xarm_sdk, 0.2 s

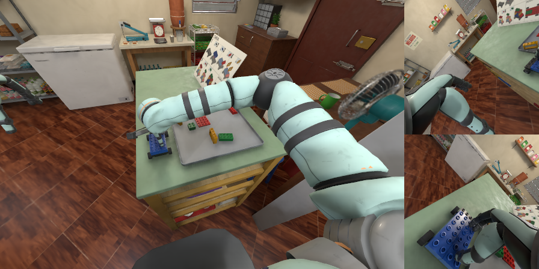R 516 22 67, -7 0 -100, 100 2 -7, 53, tips 12 7 104, 18 72 106, 3 72 106. L 474 280 277, 0 0 -100, -100 0 0, 81, tips 13 10 103, 18 -89 104, 3 -89 105. Base. Head -17 41. Camera 142 -22 481, 63 -22 -74, -28 -96 4
right.set_servo_cartesian([516.3, 22.0, 67.5, -176.2, -0.2, 91.4])
right.set_gripper_position(556)
right.move_thumb(12.2, 7.1, 104.4)
right.move_index(18.2, 72.3, 105.7)
right.move_middle(3.4, 72.5, 106.2)
left.set_servo_cartesian([474.4, 280.4, 277.4, 180.0, -0.1, -89.9])
left.set_gripper_position(850)
left.move_thumb(12.7, 10.3, 103.3)
left.move_index(17.8, -89.0, 104.3)
left.move_middle(3.4, -89.5, 105.3)
base.move(0.0, 0.0, 0.0)
head.move(-16.6, 40.7)

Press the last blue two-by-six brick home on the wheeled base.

right.set_servo_cartesian([516.6, 20.1, 68.3, -175.9, -0.2, 91.4])
right.set_gripper_position(647)
right.move_thumb(13.2, 1.1, 104.5)
right.move_index(17.2, 77.7, 105.1)
right.move_middle(3.4, 80.4, 105.1)
left.set_servo_cartesian([474.9, 280.4, 276.4, 179.9, -0.2, -89.9])
